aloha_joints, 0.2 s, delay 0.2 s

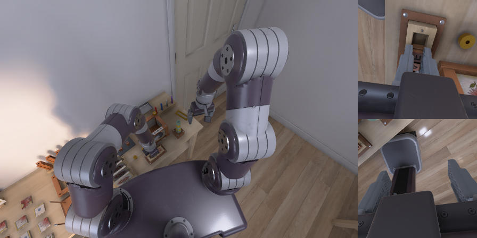R joints 7 11 14 127 0 28 -7, 347 -227 300, 0 0 -100, 0 -100 0, 94. L joints -27 37 62 77 -2 4 144, 328 55 41, 0 0 -100, 90 43 0, 16. Torso joints 840. Base. Camera 9 -20 902, 51 -15 -85, -28 -96 0
[-0.467, 0.638, 1.087, 1.352, -0.039, 0.065, 2.516, 0.17, 0.130, 0.198, 0.250, 2.211, 0.000, 0.485, -0.130, 1.00, 0.840, 0.000, 0.000, 0.000]

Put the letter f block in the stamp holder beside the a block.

[-0.468, 0.651, 1.083, 1.347, -0.017, 0.061, 2.495, 0.11, 0.131, 0.198, 0.249, 2.210, 0.001, 0.485, -0.131, 1.00, 0.840, 0.000, 0.000, 0.000]
